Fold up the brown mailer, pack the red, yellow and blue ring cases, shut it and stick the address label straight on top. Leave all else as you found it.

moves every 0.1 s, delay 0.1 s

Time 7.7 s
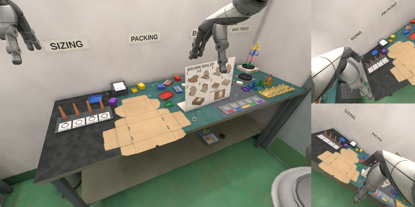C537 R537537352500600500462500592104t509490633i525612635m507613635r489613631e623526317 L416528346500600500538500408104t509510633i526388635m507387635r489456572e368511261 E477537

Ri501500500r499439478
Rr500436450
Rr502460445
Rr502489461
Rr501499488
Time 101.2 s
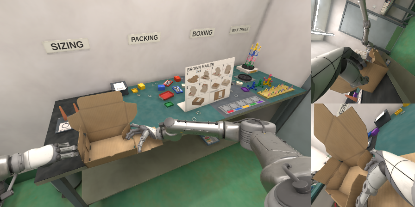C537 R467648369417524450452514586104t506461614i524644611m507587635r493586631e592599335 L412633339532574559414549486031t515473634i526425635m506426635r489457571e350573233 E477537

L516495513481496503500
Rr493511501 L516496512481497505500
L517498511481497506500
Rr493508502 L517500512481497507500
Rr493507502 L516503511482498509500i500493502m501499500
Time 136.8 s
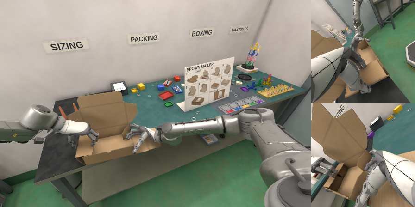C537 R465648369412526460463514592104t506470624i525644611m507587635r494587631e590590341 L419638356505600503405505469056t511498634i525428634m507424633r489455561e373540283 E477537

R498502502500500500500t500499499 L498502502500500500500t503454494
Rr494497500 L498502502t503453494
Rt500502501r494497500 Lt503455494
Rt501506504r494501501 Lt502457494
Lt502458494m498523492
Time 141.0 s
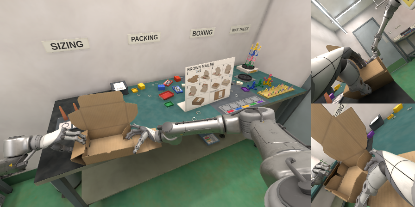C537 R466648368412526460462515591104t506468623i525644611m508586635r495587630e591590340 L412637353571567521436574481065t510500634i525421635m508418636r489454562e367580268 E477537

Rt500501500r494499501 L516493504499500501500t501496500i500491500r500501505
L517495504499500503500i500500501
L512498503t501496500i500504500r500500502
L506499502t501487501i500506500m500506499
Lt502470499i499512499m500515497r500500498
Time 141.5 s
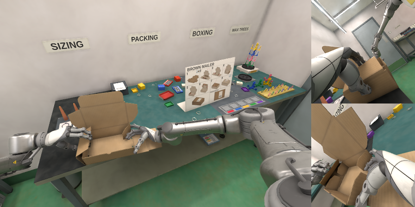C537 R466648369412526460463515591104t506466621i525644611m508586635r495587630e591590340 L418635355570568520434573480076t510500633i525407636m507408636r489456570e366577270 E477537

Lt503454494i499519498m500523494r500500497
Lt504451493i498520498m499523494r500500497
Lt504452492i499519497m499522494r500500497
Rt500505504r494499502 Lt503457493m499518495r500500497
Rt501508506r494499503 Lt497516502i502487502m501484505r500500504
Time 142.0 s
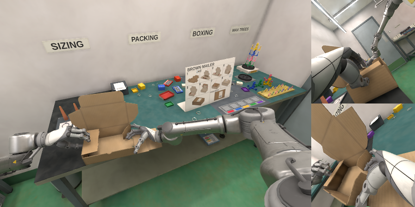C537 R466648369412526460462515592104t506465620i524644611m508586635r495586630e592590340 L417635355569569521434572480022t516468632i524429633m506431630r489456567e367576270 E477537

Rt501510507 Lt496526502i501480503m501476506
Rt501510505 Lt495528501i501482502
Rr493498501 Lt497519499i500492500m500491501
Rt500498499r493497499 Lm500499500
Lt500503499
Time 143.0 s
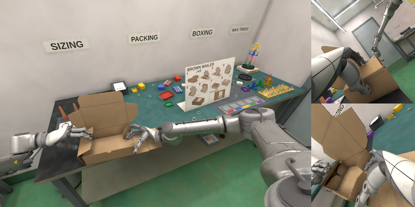C537 R466648369412526460462515591104t506467622i525644611m508586635r495586631e591590340 L418635355570568521435573480072t511498633i526409635m507409636r489456571e366577270 E477537

Rt500502502 L500499499499500501500t501491500
Rt500504503r494499501 L500500499499500501500t501491500
Rt501506504r494498502 Lt501492500
Rt501507504 L500500499500500502500t501493500
Rt501507504r494497502 L500499499
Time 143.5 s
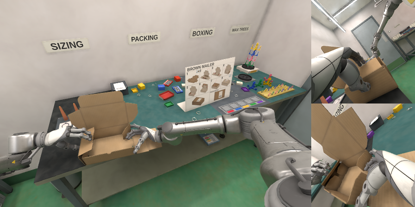C537 R466648369412526460463515592104t506468623i525644611m508586635r495586631e591590340 L417635355569570520433572480065t512490634i526409635m507409636r489456571e366576269 E477537

L499499498t501495500
Rt500502501 L499500498499500501500
Rt500502501r494497499
L499500499499500501500t500498500
Rt500496498r493500500 L499500499500500501500
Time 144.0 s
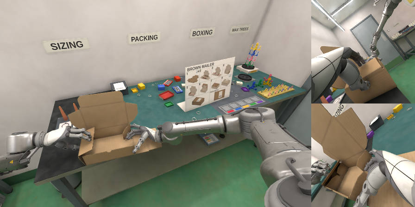C537 R466648369412526460462515591104t507473625i524643611m508586635r495586632e591590340 L417635354567572520431570479061t512487634i526409635m507409636r489456571e365574269 E477537

Rt500496497r493501500 Lt500499500
L501500500
Rt500498498 Lt500499500
Rt500501501 Lt500501500
Rt500505504r494500500
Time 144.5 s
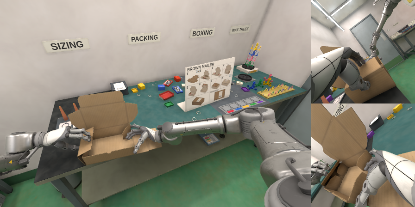C537 R466648369412526460463515592104t506467622i525644611m508586635r495586631e591590340 L416635354566572520431569479061t512487634i526409635m507409636r489456571e365574268 E477537

Rt501509506
Rt500501501r494500501 L502500501
Rt500496497r494499501
Rt499494496r494498501
Rr494497501 Lt500500501
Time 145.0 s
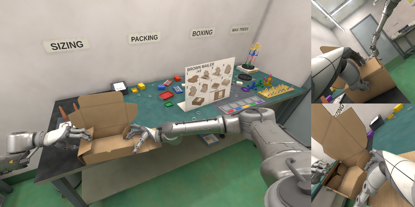C537 R466648369412526459462515591104t506471625i525644611m508587635r495587631e591590340 L417635354566572520431569479063t512488634i526409635m507409636r489456571e365574269 E477537

Rt500499500
hold
Lt500499500
Lt500499499
Rt500495497r494497499
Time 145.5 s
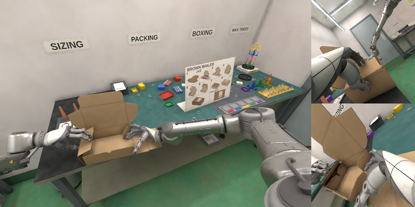C537 R466648369412526460462515591104t507472625i524643611m508586635r495586631e591590340 L417635354566572520431569479064t512489635i526409635m507409636r489456571e365574269 E477537

Rt499494496
Rt499494495
hold
Rt500502501r494500501 Lt500498500
hold
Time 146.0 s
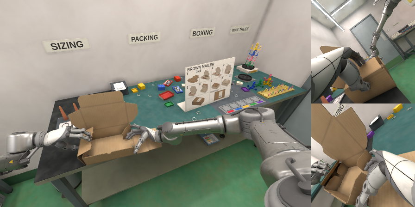C537 R466648369412526460463515592104t506465620i524643611m508586635r495586630e591590340 L417635354566572520431569479064t512490634i526409635m507409636r489456571e365574268 E477537

Rt500505504r494501502
hold
Rt500504503r494500501
Rt500504502
Rr493499500 Lt500497500
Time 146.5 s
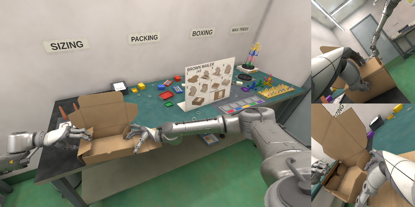C537 R466648369412526460462515591104t506470624i525644611m508586635r495586631e591590340 L417635354566572520431569479064t512490634i526409635m507409636r489456571e365574269 E477537

Rt500502501
Rr493499499 Lt502490500
Lt503483500
hold
hold
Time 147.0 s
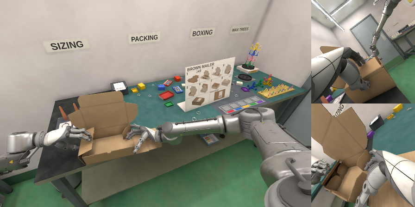C537 R466648369412526460462515591104t506470624i524644611m508587635r495586630e592590340 L417635354566572520431569479058t513484634i526409635m507409636r489456571e365574269 E477537

hold
hold
hold
hold
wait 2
Li500513500m500513500
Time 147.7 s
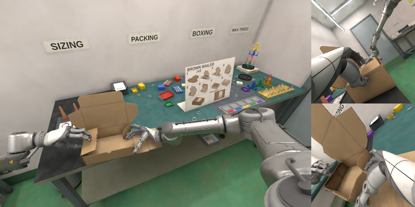C537 R466648369412526460462515591104t506471624i524644611m508587635r495587630e592590340 L417635354566572520431569479050t514476634i526409635m507409636r489456571e365574269 E477537

hold
Li499513500m500513500
Li499506500
hold
hold
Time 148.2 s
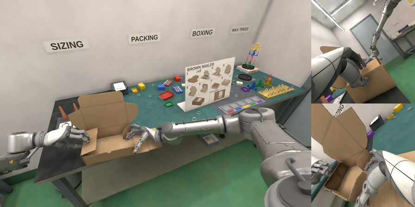C537 R466648369412526460462515591104t506471624i524644611m508587635r495587630e592590340 L417635354566572520431569479035t514475634i525425635m507424636r489456571e365574269 E477537

hold
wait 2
L502500501498500507500
L504501502496500514500
L505501503495500517500
L504502504495500517500
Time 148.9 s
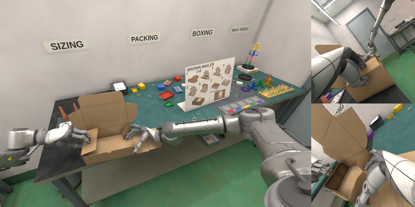C537 R466648369412526460462515591104t506471624i524644611m508587635r495587630e592590340 L417636354557580517423559477033t515474634i525425635m507425636r489456571e364570269 E477537

L504502504495500517500m499501499
L504502503495500517500t501496500
L504502502495500517500t501493499m499501499
L504503502495500517500t501492499m499501500e511470517
L505503502495500517500m500502500
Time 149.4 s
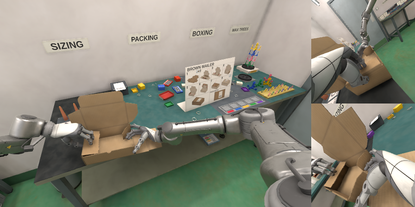C537 R466648369412526460462515591104t506471624i524644611m508587635r495587630e591590340 L418638355527596508408528473029t515470634i525425635m506425635r489456571e367553276 E477537

L506503502494500517500
L506504501494500517500m501502501
L505505501495500516500m502501501
L504503501497500510500m502499502
hold
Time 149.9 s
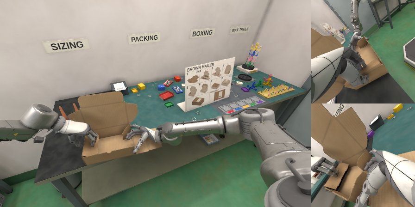C537 R466649369412526460462515591104t506471624i524644611m508587635r495587630e591590340 L418640356501600500404501471028t515470634i525425635m507427636r489456571e374541283 E477537

hold
hold
hold
L501508499499500501500
L501515498499500502500
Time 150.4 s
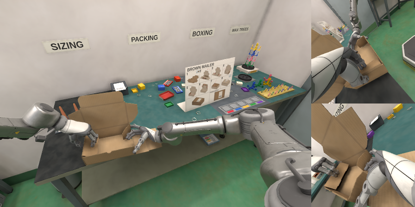C537 R466649369412526460462515591104t506471624i524644611m508587635r495587630e591590340 L418640356500600500404500471029t515470634i525425635m508425637r489456571e376539284 E477537

L501519499499501502500
L502518500m497500497
L501512500500500501500m496498497
Lm495497497
Lm497498498
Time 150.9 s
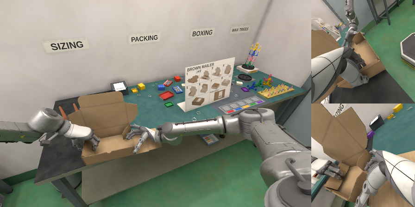C537 R466649369412526460462515591104t506471624i524644611m508587635r495587630e591590340 L418647355496600499404496471029t515470634i525425635m505424634r489456570e377543286 E477537

Li500501500m501501501
Lt500502500i501500500m504498502
Lm504501502
L499503500500500499500m502503501
L498502500500500498500t500501500
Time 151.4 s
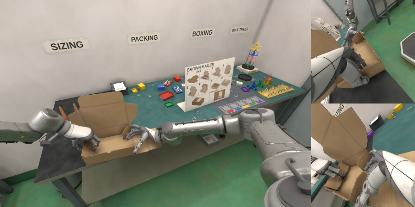C537 R466649368412526460462515591104t506471624i525644611m508587635r495587630e591590340 L418647355497600499404497471032t515472634i526424636m507423635r489456571e377544286 E477537

L497501500500500498500m499500500
L496501500501500496500t501485496i499508498m500506497r500500499
L495501499501499495500t502478494i499512497m500510496r500500497
L495501499501499494500t501481495i499511498r500500497
L494500499502499493500t501480494i499508498r500500497
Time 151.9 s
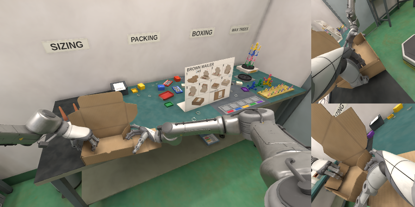C537 R466649368412526459462515591104t506471624i525644611m508587635r495587630e591590340 L418647355501600501404502472025t515470633i525429634m507429634r489454571e375546285 E477537

L493500499502499492500t502478493i499506498r500500497
L493501498502499492500t502476492i499507498m499504499
L494501498502499491500t501477492i499507498m499505499r500501499
L496501499502499490500t501480493i499508498m499506499r500501499
L497501499502499490500t500480493i499509498m500507498
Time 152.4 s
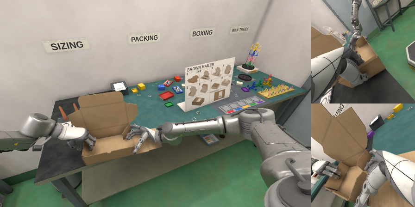C537 R466649369412526460462515591104t506471624i525644611m508587635r495587630e591590340 L417647355513599505405514472014t517462632i525433634m506432633r489452566e371551280 E477537

L496501499502499490500t500478492i499510498m500508498
L497501499501499490500t500477491i499511497m500509497r500501499
L497500499501499490500t500476490i499512496m500510496
Lt501474489i498513495m500511495
Lt501473489i498514495m499512495r500501498
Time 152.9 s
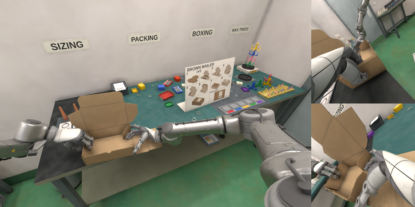C537 R466649368412526460462515591104t506471624i525644611m508587635r495587630e591590340 L416647355528596509408529473010t517461632i525435635m507434634r489453565e368559276 E477537

L499500499t501472488m499513495
Lt501472487i498515494m499513494
Lt500471487i498516494m499514494r500501498
L500500499500500499500t500471486m499514493
Lt500470486i497516494m499515493
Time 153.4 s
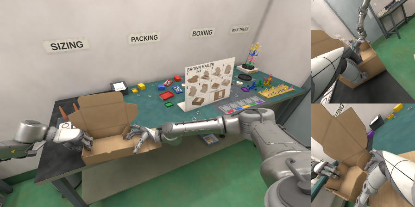C537 R466649368412526459462515591104t506471624i525644611m508587635r495587630e591590340 L416647355528595509408530473009t517460633i526435635m506435635r489453564e367560275 E477537

L499500499500500497500t500469484i497517493r500500498
L499500499500499495500t500468484m500515492
L499499499501499494500t500467483i497518492
L499499499501500494500t500466482m500516491
L499499499501500494500t500466482i497519492m499517491r500500498
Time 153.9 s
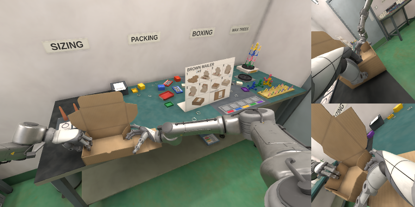C537 R466649368412526459462515591104t506471624i525644611m508587635r495587630e591590340 L416647354534593510410536474008t517459632i525435635m507435635r488453562e367563274 E477537

L499498499501499495500t500466482
L499498500501499496500t500466482
Lt500467483
Lt499467483
Lt499467483
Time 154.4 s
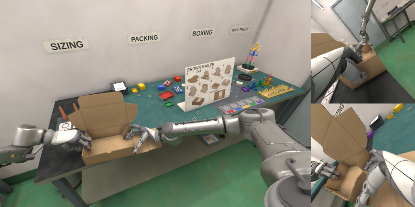C537 R466649368412526459462515591104t506471624i525644611m508587635r495587630e592590340 L416647354538592512412540474008t517459632i526435635m507434635r488453562e366565273 E477537

L500499499499500500500t498470485i496517493m499515492
L502502500497500505500t497477490i497513495m499511494
L503506500496500511500t495482493i498510496m499509495
L504511501495500514500t494486495i499508497m499508496
L505515501494500515500t494489496m499505497
L506519500493500515500t500489496i499504498
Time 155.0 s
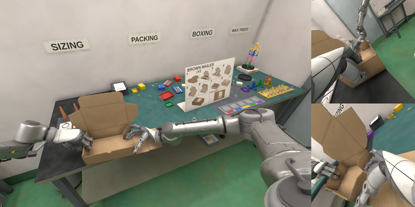C537 R466649369412526460462515591104t506471624i524644611m508587635r495587630e591591341 L415647355525596509408527473005t517458632i526437634m507437634r488453560e368559277 E477537

Rt500497498r494498502 L505522500493500514500t500491497m499503498
Rt500498499r494496502 L504522500494500509500t500491498i499503499
Rr494495503 L502521499496500504500t500492498m500502500
Rr494493502 Lt500491498m500501500
Rr494493501 Lt500490497i500501500
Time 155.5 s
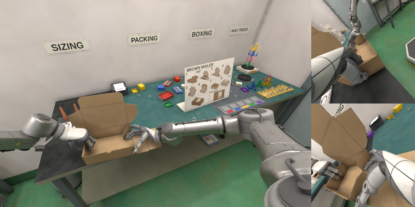C537 R465649370412526460463515592104t506469623i525644611m508587635r495587631e590591342 L415649357506600505405508471006t517461633i525439633m506438633r489453558e371552283 E477537

Rr494493499 Lt500490497
Rr493494498 Lt500490497
Rr493497498 Lt500493498r500500502
Rr493497498 Lt500498499i499500500r500500501
Rt500499499r493496498 Lt500501500i500499500r500500501
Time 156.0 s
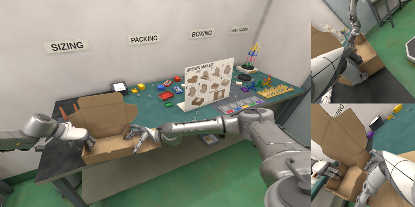C537 R466649370412526460463515592104t506470624i524643612m508587635r495587631e590591341 L416649357506600506404507472006t517461633i525439634m506438633r489453558e371551282 E477537

Rt500498498 Lm500499500r500500501
Rr494494499 Li501498500m500498500
Rt500500501r494493500 L499518497t500499499i500498500r500500501
Rt500501501r494492501 Lt500501499i500497500m500496500
Rt500501501r494491502 L498517497t499506500i500492501m500492501r500501504
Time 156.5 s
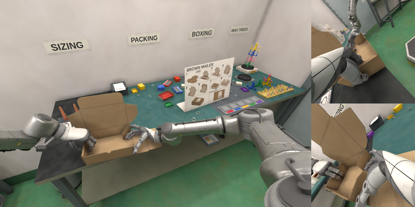C537 R465649369412526460463515592104t506468622i524643611m508587635r495587630e590591341 L416649357506600506404507472012t516465634i525437634m506436633r489454555e371552283 E477537

Rr494490502 Lt498511500i501488501m500488502r500501510
Rr494490501 Lt497516500i501485501m500486502r501502514
Rr494490499 Lt498512500i500488501m500488501r500501519
Rr494492498 Lt499506501
Rr494495498 Lr500499515
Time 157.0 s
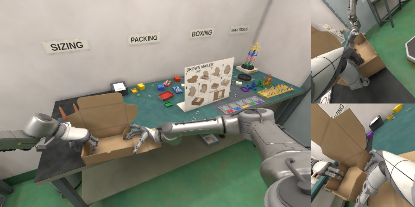C537 R465649370412526460463515592104t506470624i524643612m508586635r495585632e590591341 L416649357505600506404507472043t514480634i526421635m506421635r489456560e371551283 E477537

Rr493497498 Lt500499500i500499500r500497519
Rt500499499 Li500499500r500497518
Rr493496498 Lr499497519
L501518498
Rr494494500 L502509499r499496516
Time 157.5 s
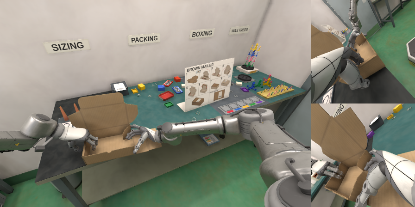C537 R466649370412526460463515592104t506468623i524643611m508587635r495587630e590591342 L415648357506600507405508471047t513481634i525418635m506417635r490457569e371551282 E477537

Rt500501501r494492501 L502497499
Rt500502502r494492502 L502484499496501496500e502490502
Rt501505503r494493503 L500473498498501491500r499496510e495492494
Rt501505503 L494467498501501489500r500501497e490495488
Rt500501500r494496501 L488470499502500489500r500503490e489498486
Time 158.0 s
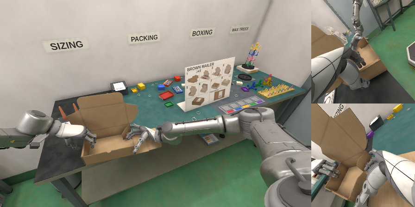C537 R466648369412526460463515592104t506471625i524643612m508586635r495585632e591590340 L416641355513599505405514471047t513481634i525418635m506417635r489453585e369547278 E477537

Rt500498499r494497499 L474479501502499490500r500503489e489506486
Rt500497498r493498498 L459487503502498490500r500501492e490512487
L452491503503497491500r500501495
Rr494501500 L451492503503497491500
Rr494502500 L452491503503497491500
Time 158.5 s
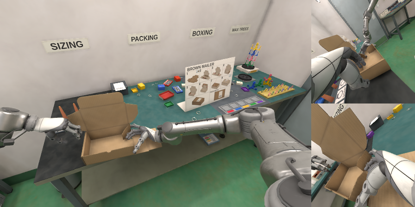C537 R466648369412526460463515592104t506469623i524643612m508587635r495585631e591589340 L401630356530595510410531470047t513481634i525418635m506417635r489456573e364549271 E477537

L455493503502497492500
Rr494502501 L472496502
L490500501501499499500
Rr494502502
L501500501500500500500
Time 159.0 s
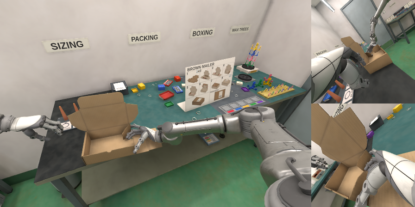C537 R466648369412526460463515592104t506469623i524643612m508587635r495586631e592589341 L384626357540591515415542468047t513481634i525418635m506417635r489457572e363557270 E477537

Rr494501502
hold
L500501500
Rr493501500
Rr493502500 L500501500
